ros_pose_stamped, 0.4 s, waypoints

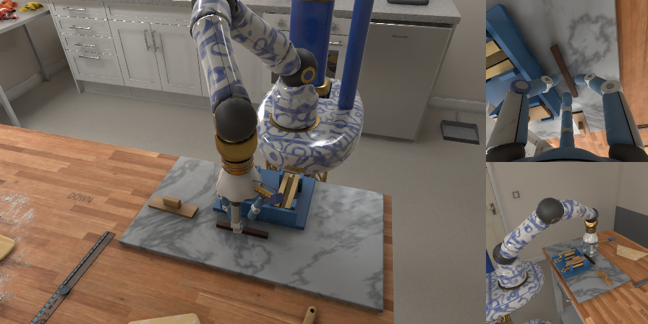R 530 -32 61, -3 0 -100, 61 -80 -2, 30, tips 0 -23 147, 19 11 146, -20 12 146. Base. Camera 1013 133 625, -74 -24 -63, -29 96 -3
pose: {position: {x: 0.5295, y: -0.0323, z: 0.0608}, orientation: {x: -0.947, y: -0.320, z: 0.014, w: 0.006}}
gripper: {position: 0.0297}
thumb: {thumb_x: 0.0000, thumb_y: -0.0232, thumb_z: 0.1466}
index: {index_x: 0.0195, index_y: 0.0115, index_z: 0.1463}
middle: {middle_x: -0.0196, middle_y: 0.0115, middle_z: 0.1463}
base: {forward: 0.0000, left: 0.0000, turn_left: 0.000}

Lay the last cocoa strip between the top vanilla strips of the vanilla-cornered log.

pose: {position: {x: 0.5235, y: -0.0322, z: 0.0612}, orientation: {x: -0.969, y: -0.247, z: 0.002, w: 0.002}}
gripper: {position: 0.0298}
index: {index_x: 0.0196, index_y: 0.0115, index_z: 0.1463}
middle: {middle_x: -0.0198, middle_y: 0.0115, middle_z: 0.1462}
base: {forward: -0.0001, left: -0.0001, turn_left: 0.000}
